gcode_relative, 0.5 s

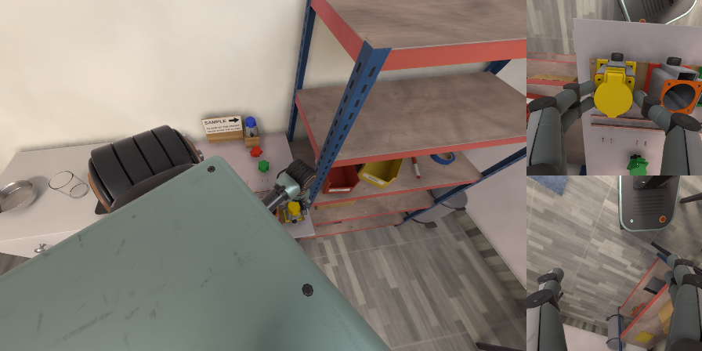R 182 -256 99, 1 0 -100, 0 100 0, 126, tips 0 -75 146, 12 74 147, -12 74 147. L 382 220 89, 4 -2 -100, -87 49 -4, 47, tips 0 33 145, 12 -31 146, -12 -32 146. Base. Head 51 57. Camera 95 54 795, 34 42 -84, 78 -63 0

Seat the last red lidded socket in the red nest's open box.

T2 G91 G1 X0.5 Y-0.2 Z9.3 A0.0 B0.0 C0.0 S56.2
T2 M100 (thumb) 0.0 -0.9 0.0
